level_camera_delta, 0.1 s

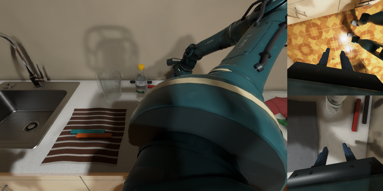R 163 408 615, -27 94 20, -23 -26 94, 47. L -381 370 -24, 0 100 0, 91 0 -42, 34. Base. Head -65 38. Camera 1422, 0 61 79, 100 0 0

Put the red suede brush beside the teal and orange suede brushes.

R500505529501511505498 L500500500 B500500500 E501500
